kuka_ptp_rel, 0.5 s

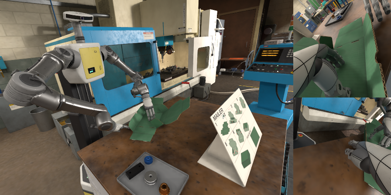R joints 45 71 -90 117 93 -25 -55, 409 -274 847, 0 0 -100, -4 100 0, 40, tips 30 105 101, 29 155 105, 5 166 110, -19 156 106. L joints 32 32 -67 107 24 -53 20, 529 14 869, 8 3 -100, -54 84 -2, 65, tips 12 -10 134, 26 -92 135, 6 -92 135, -11 -92 131. Torso joints 875. Base. Camera 867 -887 1404, -33 87 -36, 94 32 -9

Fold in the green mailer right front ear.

R: PTP_REL {A1 -0.12, A2 -0.02, A3 0.15, A4 -0.25, A5 0.46, A6 -0.09, A7 -0.55}
R: GRIP(39.2)
L: GRIP(65.8)
L: SET_index({index_x -1.6, index_y 0.0, index_z 1.4})
